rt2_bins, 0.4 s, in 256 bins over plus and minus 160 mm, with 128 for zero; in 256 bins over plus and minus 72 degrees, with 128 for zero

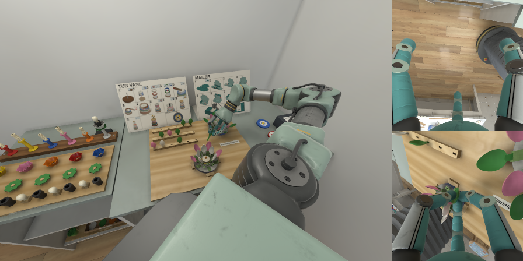R 319 -503 111, 20 53 -83, -72 -50 -49, 3, tips 0 -11 146, 7 5 145, -7 4 145. L 553 332 341, 0 0 -100, 0 -100 0, 142, tips 0 82 147, 71 -41 147, -71 -41 147. Base. Head -51 45. Camera 76 -65 612, 45 -55 -70, -77 -63 0

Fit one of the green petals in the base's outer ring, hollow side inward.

0 97 129 117 135 90 157 255 128 128 128 128 128 128 128 128 128 128 128 128 128 128 128 0 128 128 128 128 128 128 128 128 128 128 128 128 128 128
